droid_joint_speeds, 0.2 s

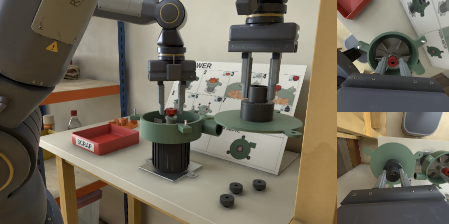R joints 26 18 26 81 -28 83 -9, 469 -339 227, 0 0 -100, -20 98 0, 35. L joints -30 53 20 66 -31 80 -72, 473 -112 159, 0 0 -100, 80 -60 0, 36. Torso joints 452. Base. Camera -8 -564 304, 70 68 -23, 69 -72 0

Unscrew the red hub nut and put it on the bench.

[0.00, 0.00, 0.00, 0.00, 0.00, 0.00, 0.00, 0.77, 0.20, 0.08, 0.40, -0.01, -0.30, 0.11, -1.96, 0.67, 0.000, 0.000, 0.000, 0.00]
